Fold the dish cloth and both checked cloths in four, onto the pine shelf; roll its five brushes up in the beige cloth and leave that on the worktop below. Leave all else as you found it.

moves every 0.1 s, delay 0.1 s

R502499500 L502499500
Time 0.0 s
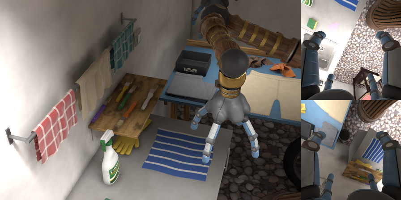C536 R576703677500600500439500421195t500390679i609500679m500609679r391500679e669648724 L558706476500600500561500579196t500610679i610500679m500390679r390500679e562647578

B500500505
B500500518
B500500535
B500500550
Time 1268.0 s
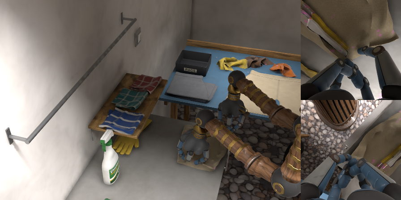C536 R597814611494598481405500533000t500490678i475500613m500509677r514500653e657747536 L542818566480597514593524470041t500544680i475500613m500483679r516500649e620755473

L505495499500500499500t500507498
L508495499499500498500t500502498
L510495498499500498500t500498498
L511496499499500498500t500496498
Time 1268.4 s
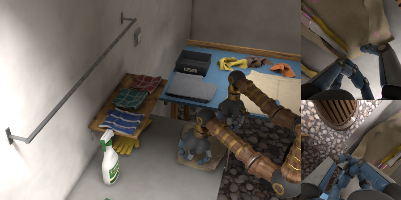C536 R597814611494598481405500533000t500490678i475500613m500509677r514500653e657747536 L544817566481597514593522470051t500553679i475500613m500483679r516500649e620755473

L512498498499500498500t500497498
L512500499499500498500
L512500499500500498500
L510500499500501498500
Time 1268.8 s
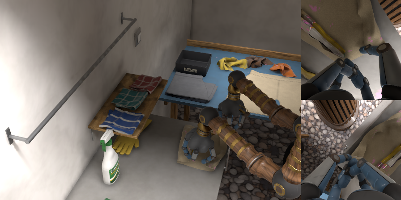C536 R597814611494598481405500533000t500490678i475500613m500509677r514500653e657747536 L549816565484598513593519470047t500549676i475500613m500483679r516500649e620755472

L508500499
hold
L502499499
hold
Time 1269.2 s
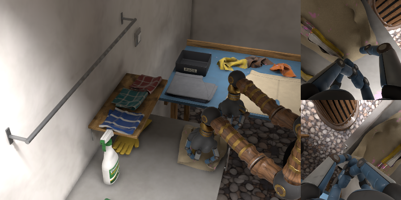C536 R597814611494598481405500533000t500490678i475500613m500509677r514500653e657747536 L552816565486598513593517469047t500549676i475500613m500483679r516500649e621755471

hold
hold
L501491498500497498500
L502483497500494497500
L503483496499493496500
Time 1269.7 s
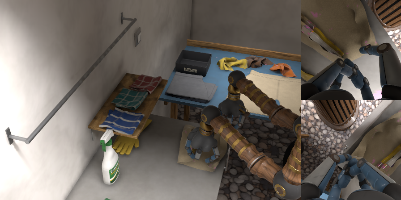C536 R597814611494598481405500533000t500490678i475500613m500509677r514500653e657747536 L553814565487598512595516472047t500549676i475500613m500483679r516500649e621755471

L504487495499491496500
L505490494499490497500
L504495496500493498500
hold
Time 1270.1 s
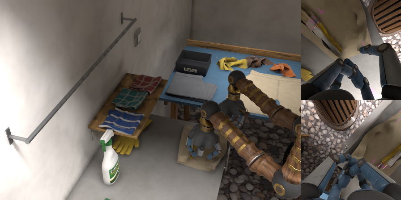C536 R597814611494598481405500533000t500490678i475500613m500509677r514500653e657747536 L554809563490599510598511484047t500549676i475500613m500483679r516500649e620755472

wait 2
L501499499
hold
Lt500487500m500494500
Lt500495506
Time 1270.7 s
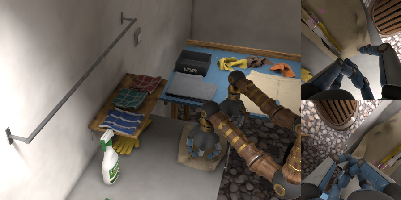C536 R597814611494598481405500533000t500490678i475500613m500509677r514500653e657747536 L554808562491599510598510486047t500549676i475500613m500483679r516500649e620755472

Lt500495505m500494500
Lt500495505m500494500
Lt500493503m500494500
Lt500490501m500494500
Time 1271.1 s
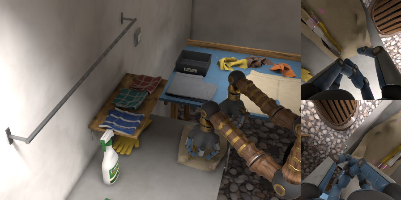C536 R597814611494598481405500533000t500490678i475500613m500509677r514500653e657747536 L554808562491599510598510486046t500542681i475500613m500477679r516500649e620755472

Lt500486499m500494500
Lt500483496m500493500
Lt500482494m500494500
Lt500484494
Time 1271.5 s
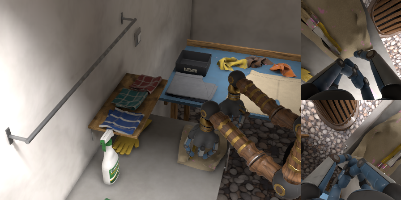C536 R597814611494598481405500533000t500490678i475500613m500509677r514500653e657747536 L554808562491599510598510486037t500526681i475500613m500470679r516500649e620755472

hold
hold
hold
L502499499500497500500
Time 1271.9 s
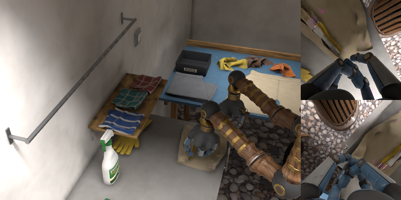C536 R597814611494598481405500533000t500490678i475500613m500509677r514500653e657747536 L554808562491599510598510486025t500510676i475500613m500466679r516500649e620755472

L503500499500495499500
L503500498500493498500
L503500498500492498500
L504500498500491498500
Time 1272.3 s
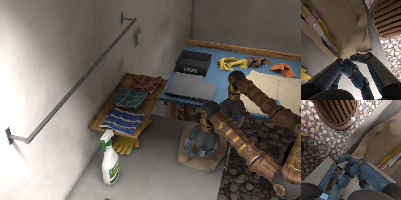C536 R597814611494598481405500533000t500490678i475500613m500509677r514500653e657747536 L555809562492599509600508495025t500510675i475500613m500466679r516500649e620755472

L505500497500490498500
L505500497500489498500
L505501497500488497500
L505502498500487497500
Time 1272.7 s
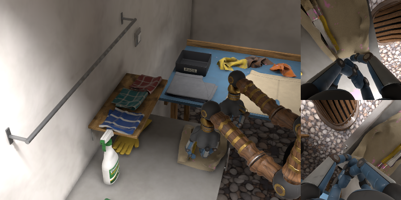C536 R597814611494598481405500533000t500490678i475500613m500509677r514500653e657747536 L557809561494599508599506508025t500510675i475500613m500466679r516500649e621755471

L505501498500487497500
L505501498499487498500
L505502497499486498500
L505502498499486498500
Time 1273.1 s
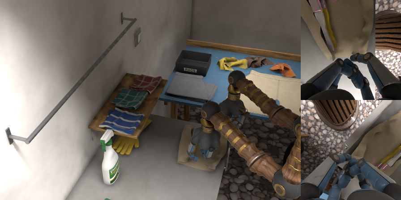C536 R597814611494598481405500533000t500490678i475500613m500509677r514500653e657747536 L559810560496600506595501531025t500510675i475500613m500466679r516500649e620755471

L504502498500487498500
L504502498500487498500
L504503498499486498500
L504503498499487498500
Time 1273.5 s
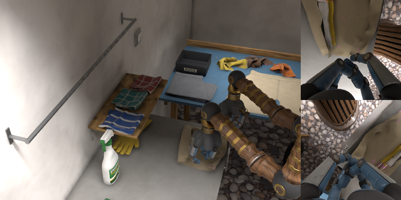C536 R597814611494598481405500533000t500490678i475500613m500509677r514500653e657747536 L561811559499600505586499550025t500510675i475500613m500466679r516500649e621755471

L504504498500488498500
L504505498500489499500
L504506498499490499500
L504507499499491499500
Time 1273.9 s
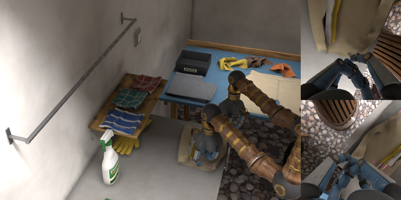C536 R597814611494598481405500533000t500490678i475500613m500509677r514500653e657747536 L562814559500600504575497566025t500510675i475500613m500466679r516500649e621755471

L503509499500492499500
L503514499500493499500
L503517498500494500500
L502511499
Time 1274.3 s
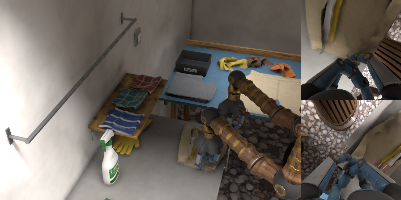C536 R597814611494598481405500533000t500490678i475500613m500509677r514500653e657747536 L563819559502600503567497574025t500510675i475500613m500466679r516500649e621755471

hold
hold
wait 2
Lm500506501
hold
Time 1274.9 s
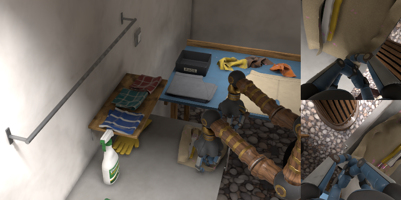C536 R597814611494598481405500533000t500490678i475500613m500509677r514500653e657747536 L563821558501600503566497575025t500510675i475500613m500466679r516500649e621755470

Lm500506501
Lm500506501
Lm500506501
Lm500506500
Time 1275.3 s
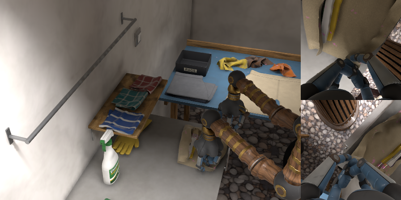C536 R597814611494598481405500533000t500490678i475500613m500509677r514500653e657747536 L563821558501600503566497575019t500510675i475500613m500472680r516500649e621755470

Lm500508499
Lm500508498
hold
Lm500503499
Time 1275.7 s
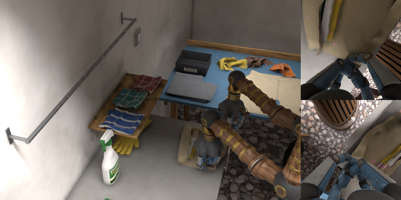C536 R597814611494598481405500533000t500490678i475500613m500509677r514500653e657747536 L563821558501600503566497575010t500510675i475500613m500481680r516500649e621755470

hold
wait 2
L501501499
L501502499
hold
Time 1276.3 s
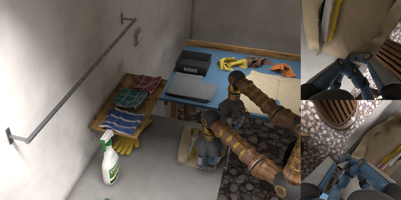C536 R597814611494598481405500533000t500490678i475500613m500509677r514500653e657747536 L563821558501600503566497575008t500510675i475500613m500482679r516500649e621755470

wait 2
Lt500493499m500508498
hold
Lm500508498
Lt500498499m500509496
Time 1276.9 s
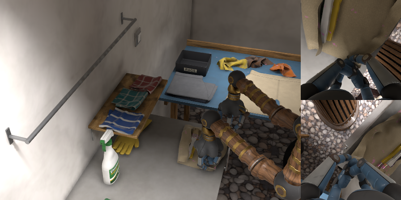C536 R597814611494598481405500533000t500490678i475500613m500509677r514500653e657747536 L563822558501600503566497575000t500506675i475500613m500487678r516500649e621755470

Lm500510495
hold
Lt500497498
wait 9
R500496500 L501491498501502500500
R499493501e492499500 L502483496502505500500
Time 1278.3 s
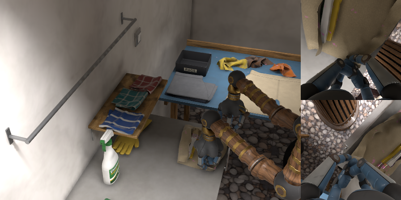C536 R597814611494598481405500533000t500490678i475500613m500509677r514500653e657747536 L563822558501600503566497575000t500507676i475500613m500488678r516500649e621755470

R498491502e489498499 L503480495503507499500
R497490502e490499500 L503481495503509499500
R497490502e490500501 L503483497503510500500
R497491502e490500501 L504485497503511500500
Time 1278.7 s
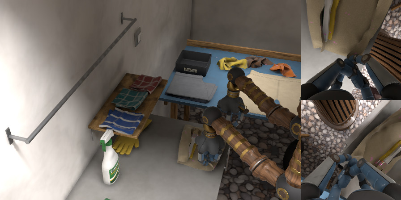C536 R595810612494598481405500533000t500490678i475500613m500509677r514500653e653746536 L564813557502600508575493566000t500507676i475500613m500488678r516500649e622755467

R497491503e491499502 L504486497503512500500
R497491503e491499502 L504487497504513500500
R496491503e490500502 L504488497504514500500
R495491503e489500503 L503489498504514500500
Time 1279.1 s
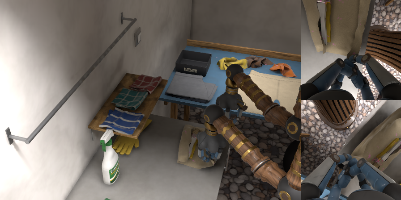C536 R594806613494598481405500532000t500490678i475500613m500509677r514500653e649746536 L566807556504599513586490550000t500507676i475500613m500488678r516500649e623755464

R495491503e490499503 L502488498504514501500
R495492503e490499503 L501488498505513501500
R495492503e489499503 L501489499505513501500
R495492502e489499502 L500489499504513502500
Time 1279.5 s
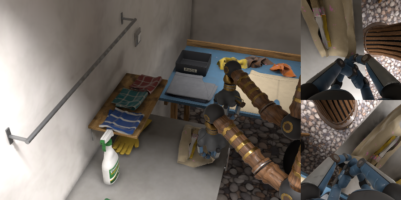C536 R591803615494598481405500533000t500490678i475500613m500509677r514500653e644746537 L566802555506598518594489532000t500507676i475500613m500488678r516500649e623755461

R495493502e490499502 L500489499504512502500
R495494503e490498502 L500490500504511501500
R496495502e489497501 L500492500503510501500
R496495502e489497500 L500493499503509501500
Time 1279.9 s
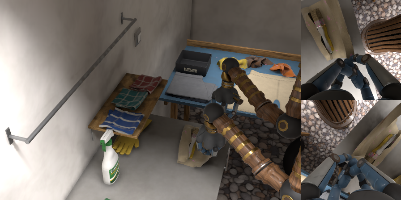C536 R588799616494598481405500533000t500490678i475500613m500509677r514500653e640745538 L566797555507597524599490511000t500507676i475500613m500489678r516500649e624755460

R497496502e489497500 L500494499503508501500
R498497501e490497499 L499495500502506501500
R499498500e494499500
Re498500501 L501499500500501500500
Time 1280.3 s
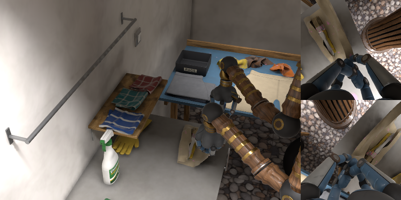C536 R587798617494598481405500532000t500490678i475500613m500509677r514500653e635744537 L565795555509596526600491501000t500507676i475500613m499489678r516500649e623755460

R501499500
hold
hold
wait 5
R499497501 L498497500501502501500
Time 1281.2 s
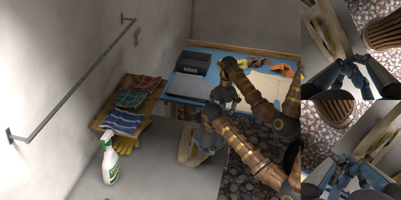C536 R587798617493598481405500533000t500490678i475500613m500509677r514500653e635743537 L565795556509596526600491500000t500507676i475500613m499489678r516500649e623756460

R496494502499500500500 L495494500501504501500
R494492503 L493492501501505501500
R492491504499500501500 L491492501502505501500
R491490505499500501500e485497507 L489491501502506501500
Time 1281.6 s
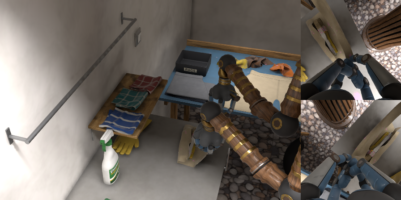C536 R585796618494598480405501532000t500490678i475500613m500509677r514500653e634744540 L563793556509596527600492495000t500507676i475500613m499489678r516500649e623756462

R490490505498500501500e471490501 L488491502502507502500
R487491505e465487499 L486492503502508502500
R486493505499500501500e468487501 L485493503502508502500
R486493505499500501500e472488503 L485493504502507502500
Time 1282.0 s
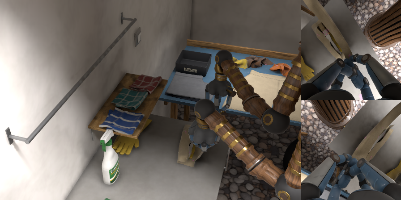C536 R580792620493597478405500532000t500490678i475500613m500509677r514500653e623741541 L558790557510595529599494485000t500507676i475500613m499489678r516500649e620755467

R487493506499500501500e476489505 L486494504502507502500
R488495506e480492506 L487494504502506502500
R489496505499500500500e484493506 L488495503502505502500
R490497503e487495506 L490497503501505502500
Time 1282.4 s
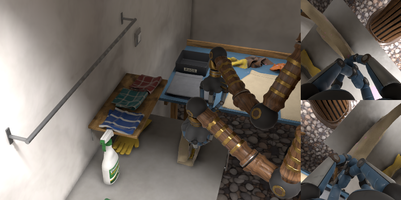C536 R573789623492597476405500532000t500490678i475500613m500509677r514500653e612736543 L550787559511594531596498473000t500507676i475500613m499489678r516500649e617755473

R492498503 L492498503501504502500
L496499501
R500499500500501501500
R501499499 L502499499500500500500
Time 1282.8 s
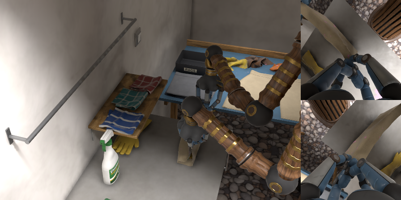C536 R569789625492596475405501532000t500490678i475500613m500509677r514500653e609735545 L547786561511594532595500468000t500507676i475500613m499489678r516500649e616755476

hold
hold
hold
hold
hold
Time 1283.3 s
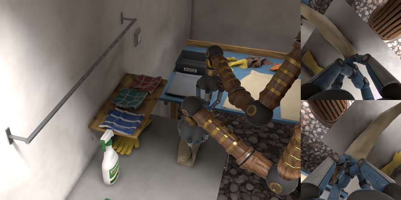C536 R569789625491596475406500533000t500490678i475500613m500509677r514500653e609735545 L547786560511594532595500468000t500507676i475500613m499489678r516500649e616755476

hold
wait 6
R499499500e494496501 L498498501
R496499501e488492500 L495498502
R493500502e486491501 L492498502
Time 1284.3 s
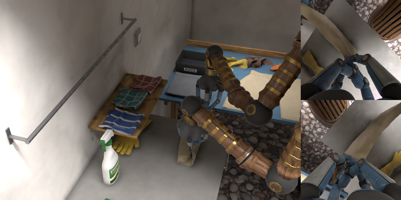C536 R568788625491596475406500533000t500490678i475500613m500509677r514500653e608734545 L546786561511594532595500468000t500507676i475500613m499489678r516500649e615754477

R492500503e486491501 L491498502
R492499503e485490501 L491498503
R492499503e485490501 L490498503501500501500
R491500503e486490502 L489499503
